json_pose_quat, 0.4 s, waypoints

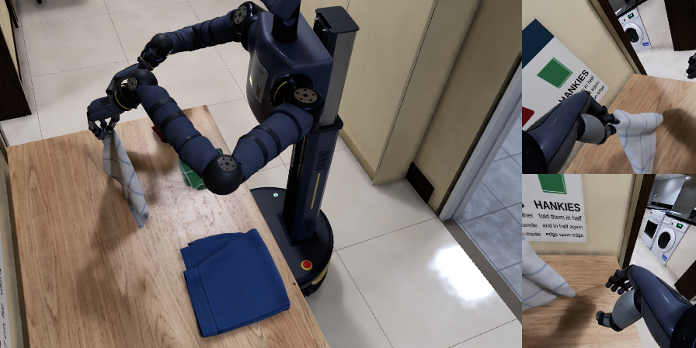R 515 -141 968, 23 49 -84, 95 -31 8, 48, tips 15 15 124, 21 78 125, 4 78 125, -13 79 121, -27 81 109. L 583 79 1071, 11 -4 -99, -92 39 -11, 0, tips 13 -39 124, 22 -50 125, 2 -48 125, -12 -47 121, -27 -48 109. Base. Camera 552 1165 2046, -25 -62 -74, -95 31 6
{"right": {"position": [0.515, -0.141, 0.968], "rotation": [0.134, -0.770, -0.573, -0.246], "gripper": 0.048, "thumb": [0.015, 0.015, 0.124], "index": [0.021, 0.078, 0.125], "middle": [0.004, 0.078, 0.125], "ring": [-0.013, 0.079, 0.121], "little": [-0.027, 0.081, 0.109]}, "left": {"position": [0.583, 0.079, 1.071], "rotation": [0.035, -0.553, 0.831, -0.045], "gripper": 0.000, "thumb": [0.013, -0.039, 0.124], "index": [0.022, -0.050, 0.125], "middle": [0.002, -0.048, 0.125], "ring": [-0.012, -0.047, 0.121], "little": [-0.027, -0.048, 0.109]}, "base": [0.000, 0.000, 0.000]}

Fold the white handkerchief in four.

{"right": {"ring": [-0.012, 0.079, 0.121], "little": [-0.028, 0.080, 0.109]}, "left": {"position": [0.593, 0.083, 1.106], "rotation": [0.054, -0.660, 0.748, -0.044], "thumb": [0.020, -0.072, 0.108], "index": [0.018, -0.029, 0.116], "middle": [0.005, -0.039, 0.121]}, "base": [0.000, 0.000, -0.001]}
